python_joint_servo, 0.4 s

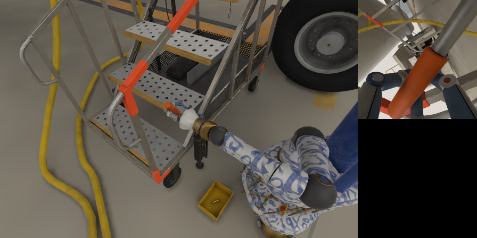R joints -63 67 -97 116 3 -10 -57, 632 -159 888, 71 -70 1, 61 62 -49, 0, tips 0 -12 143, 5 1 144, -4 1 144. Torso joints 198. Camera 592 447 1483, 0 -67 -74, -99 9 -8
arm.servo_j([-1.098, 1.161, -1.691, 2.022, 0.053, -0.176, -0.987])
arm.gripper.move(0.000)
arm.move_thumb(0.000, -0.012, 0.143)
arm.move_index(0.005, 0.001, 0.144)
arm.move_middle(-0.004, 0.001, 0.144)
torso.move(0.198)

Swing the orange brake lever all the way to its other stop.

arm.servo_j([-1.122, 0.986, -1.750, 2.135, 0.059, -0.294, -1.057])
arm.gripper.move(0.033)
arm.move_thumb(0.000, 0.012, 0.128)
arm.move_index(-0.027, -0.015, 0.113)
arm.move_middle(0.028, -0.016, 0.113)
